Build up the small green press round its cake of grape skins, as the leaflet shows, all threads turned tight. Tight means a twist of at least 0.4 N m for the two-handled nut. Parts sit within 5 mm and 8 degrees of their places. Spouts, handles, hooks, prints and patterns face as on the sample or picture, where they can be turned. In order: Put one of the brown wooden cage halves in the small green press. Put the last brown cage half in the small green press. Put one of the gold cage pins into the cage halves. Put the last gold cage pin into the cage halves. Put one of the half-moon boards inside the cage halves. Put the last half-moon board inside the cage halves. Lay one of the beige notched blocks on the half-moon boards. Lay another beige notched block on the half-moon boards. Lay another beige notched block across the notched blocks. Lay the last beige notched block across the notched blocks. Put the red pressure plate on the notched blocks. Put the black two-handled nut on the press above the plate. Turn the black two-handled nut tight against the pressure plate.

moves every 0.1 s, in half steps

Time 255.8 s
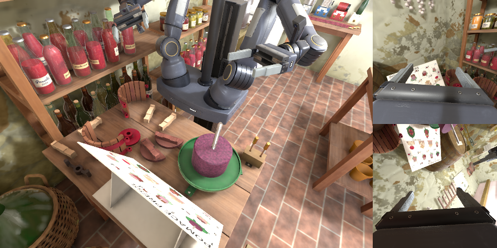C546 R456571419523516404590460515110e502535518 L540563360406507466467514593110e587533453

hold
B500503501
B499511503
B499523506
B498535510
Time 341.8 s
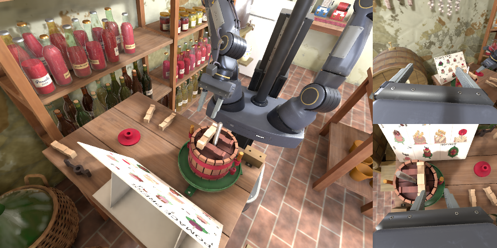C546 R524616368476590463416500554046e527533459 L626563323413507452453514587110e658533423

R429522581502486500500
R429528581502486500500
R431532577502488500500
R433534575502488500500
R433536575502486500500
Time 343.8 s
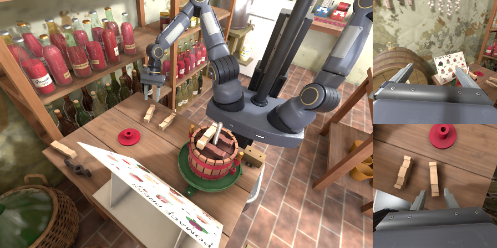C546 R468656430493591460402500519046e520562500 L626563324413507452453514587110e658533423

hold
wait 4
R502498498
hold
hold
hold
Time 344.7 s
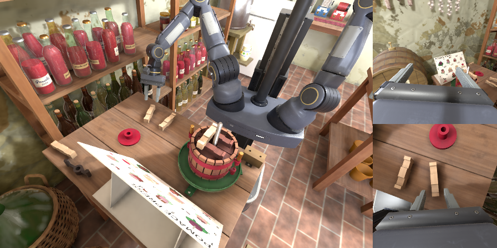C546 R468656430492591460402500519046e520562499 L626563324413507452453514587110e658533423

R500516492
R499534484
R497544478
R497542480
R497536482
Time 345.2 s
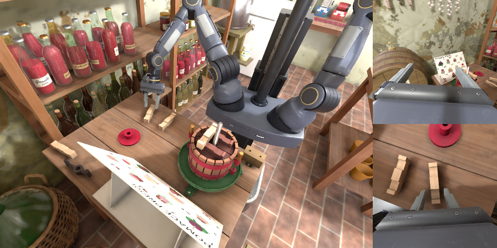C546 R467666425493591460402500519046e512565497 L626563324413507452453514587110e658533423

R497530486
R500518492
hold
hold
R500498500500498500460
R500500500500498500460
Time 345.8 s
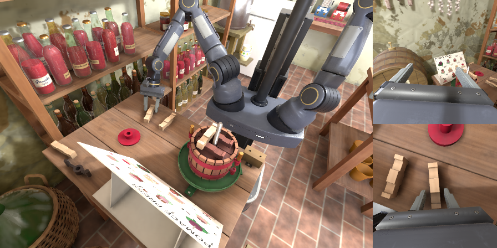C546 R467669424493591460402500519046e508567496 L626563324413507452453514587110e658533423

R500500500500500500460
R502498498500500500460
R502498498502500500470
hold
hold
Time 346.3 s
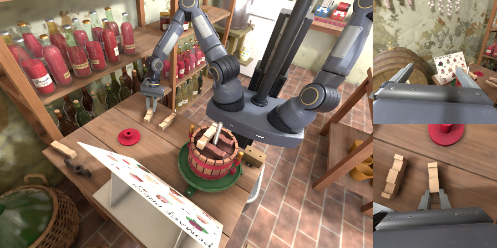C546 R467669424493592461402500518022e508566496 L626563324413507452453514587110e658533423

hold
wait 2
R502492500
R502480496
R507462482500502500500
R513446465498504500500
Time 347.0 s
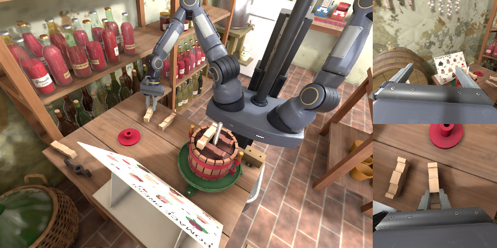C546 R467665422493592461402500519022e510564495 L626563324413507452453514587110e658533423

R522430447500506500500
R529420433500508500500
R535418424500508500500
R539422422498508500500
R541426424498508500500
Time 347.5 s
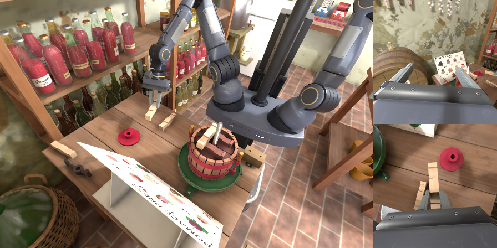C546 R475645405490592462403500526022e517547482 L626563323413507452453514587110e658533423

R543428424498510500500
R547428424498510500500e525470469
R553428424500508500500e515480477
R555428426500508500500e509488482
R557428426498510500500
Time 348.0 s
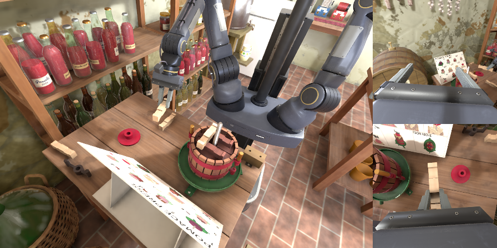C546 R488626386486592463406499534022e523539473 L626563323413507452453514587110e658533423

R559432430498510500500
R565434429498510498500
R569436431498510498500
R571440435500510500500
R575442437500510500500
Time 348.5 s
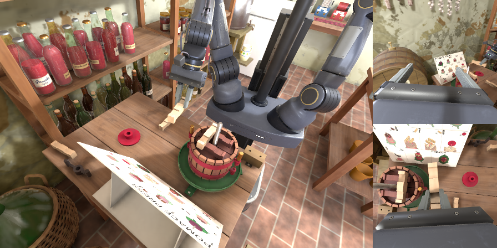C546 R505609368482592464410500543022e524536464 L626563323413507452453514587110e658533423

R580446439498510500500
R584452440498512500500
R588458442500512500500
R594466444500512498500
R594480448500510498500
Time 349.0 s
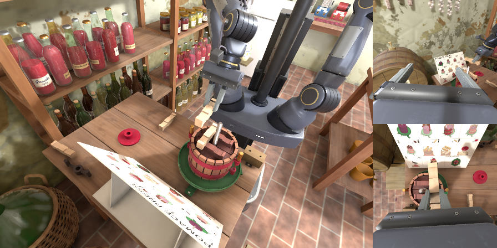C546 R528597352479592466415500553022e528531448 L626563323413507452453514587110e658533423

R586502458498508500500
R569526469498508500500
R547554480e532492457
R530578489500504500500
R512580498
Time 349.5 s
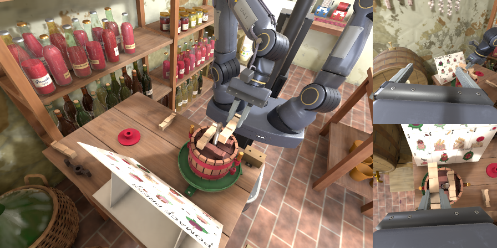C546 R544607344476591467418500558022e536528434 L627563323413507452453514587110e658533423

R502570502
R498552502
R500532502
R500516502
R498506502
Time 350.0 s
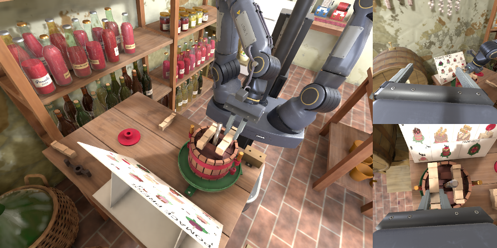C546 R545620344476591467419500558022e539528429 L627563323413507452453514587110e658533423

hold
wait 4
R498498502
hold
hold
R500500502
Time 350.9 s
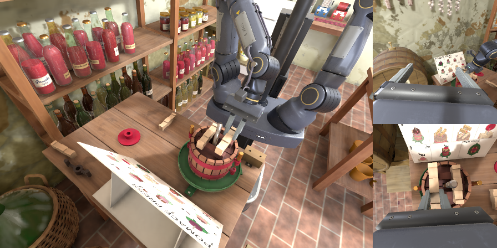C546 R544620344476591467419500558022e538528429 L627563323413507452453514587110e658533423

hold
R500502504
R496512506
R492522508500498500500
R494524506
R498520504
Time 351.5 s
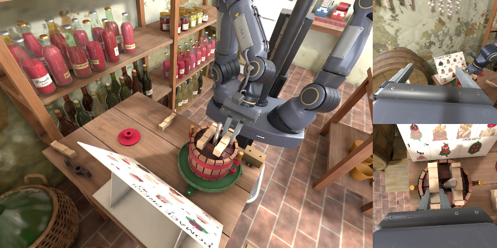C546 R543624345477592467418500557022e539528428 L627563323413507452453514587110e658533423

R500516502
R498516502
hold
R500502502
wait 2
R500500502500500500510
R500500502500500500509
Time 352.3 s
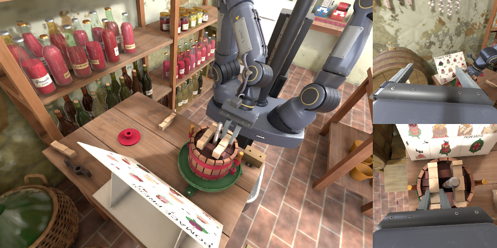C546 R543627346477592467418500557022e539528427 L627563323413507452453514587110e658533423

hold
hold
hold
hold
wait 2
R504480508
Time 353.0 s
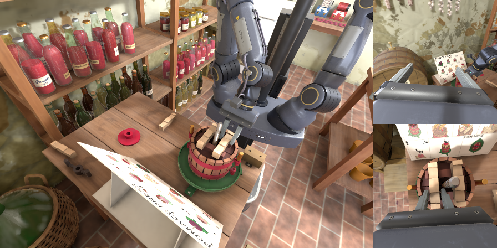C546 R543627346477592467418500557031e539528427 L627563323413507452453514587110e658533423

R509460514
R511446518
R505442522500500500515
R487450533
R472464545
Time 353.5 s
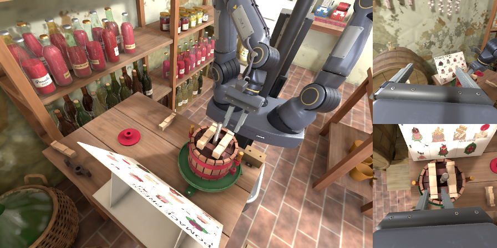C546 R544614351477591467418500557031e534528438 L627563323413507452453514587110e658533423

R453484566
R439502581
R436518587
R436528587500498500500
R436536589
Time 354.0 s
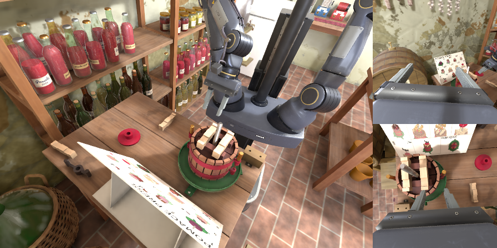C546 R529616371477591466418500557046e522535461 L627563323412507452453514587110e658533423

R437540583502500500500
R437546583e482550589
R441548580502500500500e488556589
R443552580e502556586
R441556580e515554581
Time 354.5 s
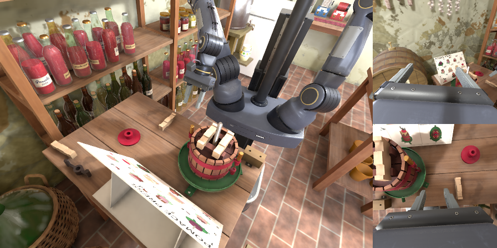C546 R513628393478592467417501556046e519549486 L626563323412507452453514587110e658533423

R443558574e523548569
R445564574502498500500
R447570570
R453572564e523518527
R464566548e506506508
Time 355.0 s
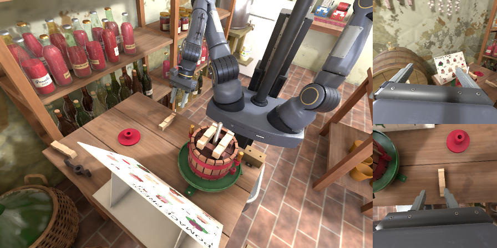C546 R499646411479592467416501555046e525560500 L626563324413507452453514587110e658533423

R475556531e492498494
R487544517e485492487
R494528508
R498514502
R498506500
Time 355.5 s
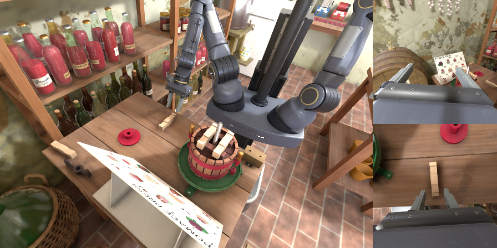C546 R495656415479592467417501555046e522559498 L626563324413507452453514587110e658533423

hold
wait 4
R502500500
hold
hold
R500500498
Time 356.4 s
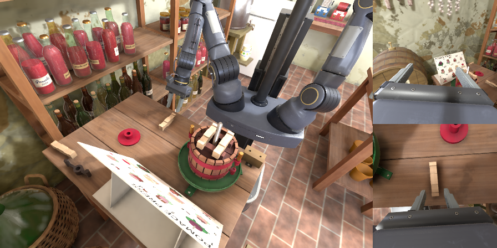C546 R495656415479592467417500555046e522559498 L626563324413507452453514587110e658533423

hold
R500502498
R496516494
R494532488
R489542484
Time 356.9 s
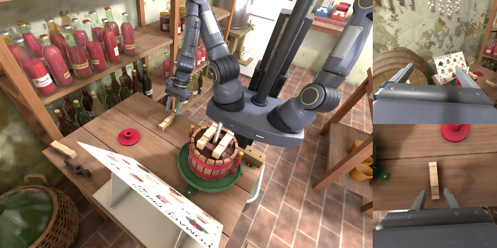C546 R494661414479592467417500555046e517559495 L626563324413507452453514587110e658533423

R489542484
R491538486
R494532488
R498520492
hold
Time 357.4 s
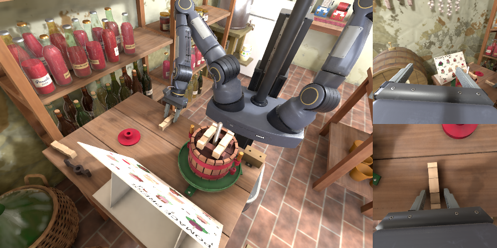C546 R492669411479592467417501555046e503570494 L626563324413507452453514587110e658533423

hold
R500498500500500502460
R500498500500500502460
R500498500500500500460
hold
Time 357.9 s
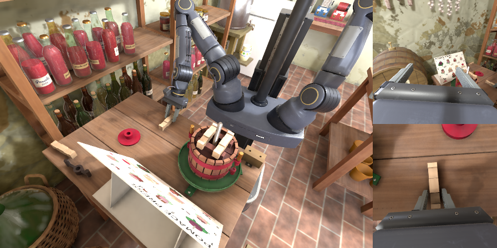C546 R492669411478592467417500555027e503570494 L626563324413507452453514587110e658533423

R500500500500500500465
hold
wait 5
R502486500
R502470500
R504448498500498500500
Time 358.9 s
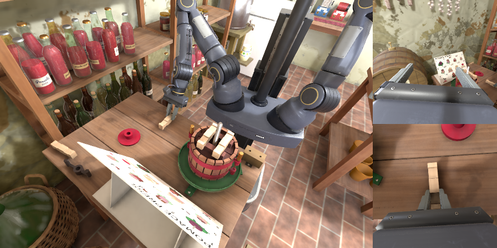C546 R492667411478592467417500555022e506565493 L626563324413507452453514587110e658533423

R508430494500496500500e573418481
R519416485500490500500e574452507
R529410477500482500500e558500538
R539408470498476500500e532534551
R545408464498472498500e504544542
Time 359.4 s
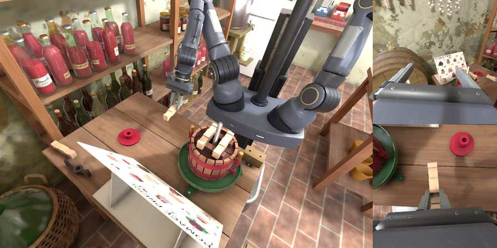C546 R498645407482592465411499545022e521558496 L626563323413507452453514587110e658533423

R548408458500468498500e481536521
R550410452500464500500e466522499
R550414450500464500500e457508482
R548418448500462498500
R544426444500462498500
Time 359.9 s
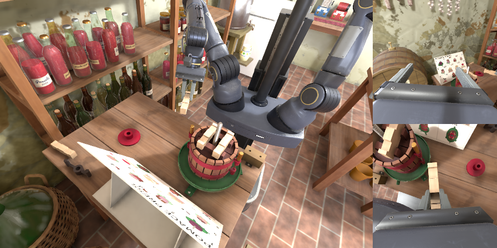C546 R511622395494592462401500516022e513561495 L626563324413507452453514587110e658533423

R542430444498462500500
R540434442498462500500
R536438442500462500500e474468441
R530442441500462500500
R526448441498464500500
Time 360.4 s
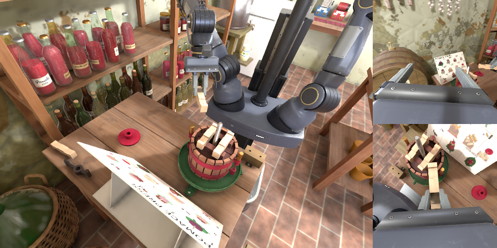C546 R521605380507592462402500481022e506553480 L626563323413507452453514587110e658533423

R524452439498464500500
R522458439500462500500
R518464439500462500500
R513470435500462498500
R510480442500466498500
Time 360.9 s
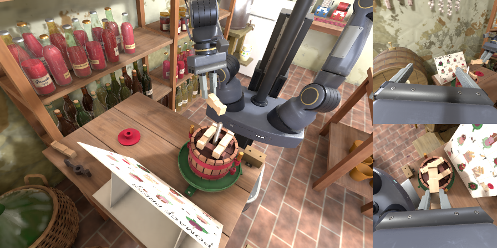C546 R526595364520592467414501449022e513539461 L626563323413507452453514587110e658533423

R506486448498470500500
R502494448498472502500e640442400
R500508440498468502500e613464379
R497534434500464500500
R496560442498468498500
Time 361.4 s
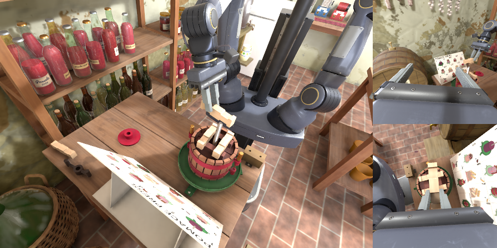C546 R527595350527592473430500429022e542527433 L627563323413507452453514587110e658533423

R494576458498476498500
R495574476498486500500
R498562490498492500500
R500544498e505506476
R500526500e505504484
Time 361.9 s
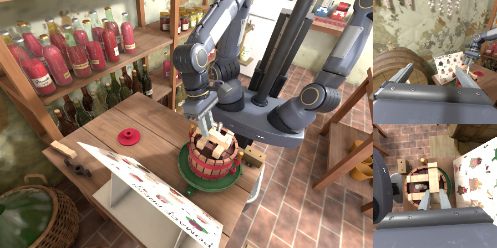C546 R525612341532592478443500418022e543530417 L626563323413507452453514587110e658533423

R502512502
R500504502
hold
hold
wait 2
R500498504
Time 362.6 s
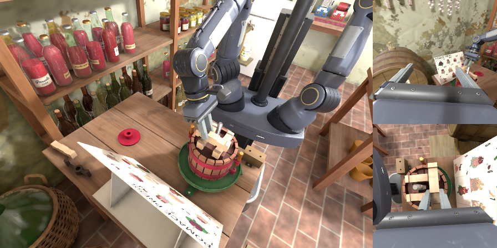C546 R526615341532592477443500418022e544530416 L626563323413507452453514587110e658533423

hold
R500498504
hold
hold
R502512506
R504524510
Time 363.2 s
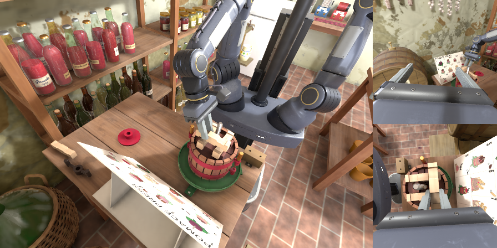C546 R526617342532592477442500418022e543530416 L626563323413507452453514587110e658533423

R504524508
R502518504
R502516504
R502514502
R500508502
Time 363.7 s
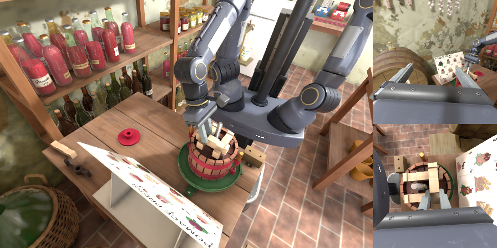C546 R526622343532592477442500418022e543531415 L626563323413507452453514587110e658533423

hold
hold
R500500502
hold
R500502502
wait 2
R500502500500500502510
R500502500500500502509
hold
R500502502
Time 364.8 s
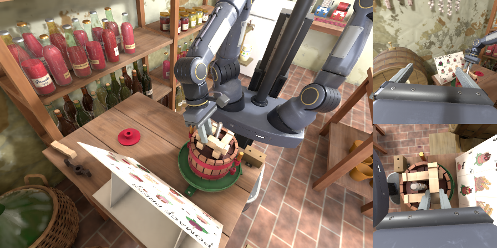C546 R526622343532592477443500418026e543531415 L627563323413507452453514587110e658533423

hold
R500500502500500500500
hold
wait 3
R494480506
R486460511
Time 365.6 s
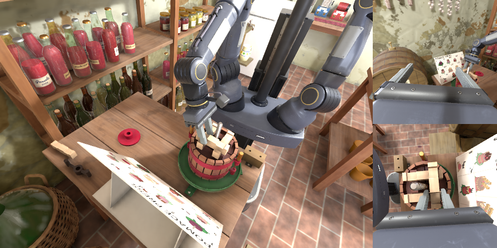C546 R526621343532592478443500418031e543530416 L627563323413507452453514587110e658533423

R482446511500502500500
R476440507500508500515e501494524
R462450500500524500500
R448466492500540500500
R433484487498550502500
